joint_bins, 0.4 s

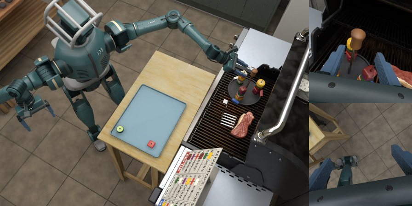R joints 156 82 -105 121 -66 114 -137, 303 -361 285, 29 -1 -96, 0 -100 1, 110. L joints 115 69 -120 70 -134 41 63, 617 655 188, 72 55 -42, 60 -80 0, 57. Torso joints 412. Base. Camera 1061 -273 1453, -39 29 -87, 59 81 0

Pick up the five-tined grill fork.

128 129 128 129 128 128 128 255 129 137 129 193 91 165 173 131 129 128 128 128
